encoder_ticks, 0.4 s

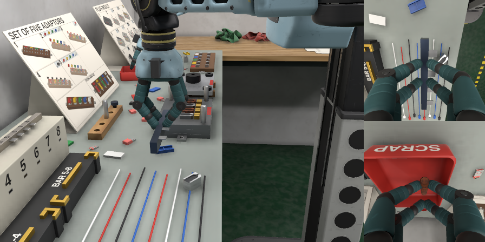R joints 73 67 -91 87 77 -48 -73, 572 -386 43, 42 6 -91, -14 99 0, 7, tips 18 -11 129, 19 12 130, -19 5 128, -19 -5 128. L joints 79 91 -84 128 87 -86 37, 355 348 136, 0 0 -100, -100 1 0, 5, tips 18 10 130, 19 -11 130, -19 -11 130, -19 11 130. Torso joints 739. Base. Camera 250 968 392, 10 -92 -39, -99 -10 -2
2879,2808,1007,3035,2923,1498,1212,7,18,-11,129,19,12,130,-19,5,128,-19,-5,128,2952,3082,1097,3509,3042,1064,2472,5,18,10,130,19,-11,130,-19,-11,130,-19,11,130,739,0,0,2048

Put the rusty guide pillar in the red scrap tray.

2878,2807,1007,3033,2924,1497,1212,9,18,-13,129,19,14,130,-19,7,128,-19,-7,128,2953,3082,1098,3510,3042,1062,2473,0,18,-13,117,19,27,101,-19,27,101,-19,-26,103,739,0,0,2048
